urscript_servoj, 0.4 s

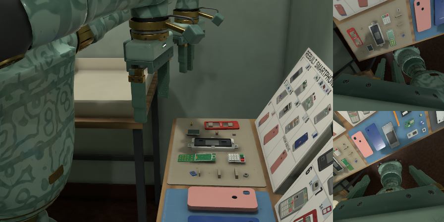R joints 129 23 -94 102 -100 111 -137, 432 -58 308, 0 0 -100, 0 -100 0, 110. L joints 130 70 -100 124 151 -123 79, 391 310 265, -1 -1 -100, -31 -95 1, 18. Torso joints 264. Base. Camera 674 -682 575, -30 87 -39, 95 32 -2
servoj([2.2447, 0.3968, -1.6389, 1.7888, -1.7399, 1.9444, -2.3927]) # right
rq_move(0) # right
servoj([2.2673, 1.2268, -1.7412, 2.1673, 2.6427, -2.1479, 1.3787]) # left
rq_move(213) # left
set_torso([0.264])
set_base([0.000, 0.000, 0.0000])

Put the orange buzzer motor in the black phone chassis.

servoj([1.9780, 1.3540, -1.6784, 2.0679, 2.3322, -2.0109, 0.6734]) # left
rq_move(216) # left
